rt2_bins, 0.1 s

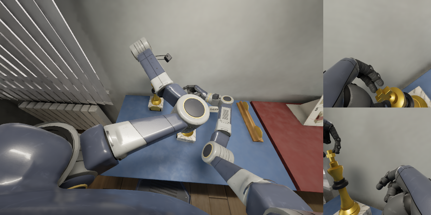R 611 5 959, -17 85 -50, 84 39 38, 39, tips 15 9 124, 15 84 125, 7 43 74, -10 40 66, -21 39 60. L 605 206 1067, 0 0 -100, -99 -13 0, 26, tips 21 -26 125, 24 -70 126, 6 -64 124, -10 -42 58, -22 -42 53. Base. Head 16 53. Camera 106 19 1475, 57 16 -81, 27 -96 0

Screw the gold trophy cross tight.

0 128 128 128 128 128 128 151 128 128 128 128 128 128 128 128 128 128 128 128 128 128 128 126 129 138 128 128 128 170 128 128 128 128 128 128 128 128 128 128 128 128 128 129 129 128 128 128 128 128
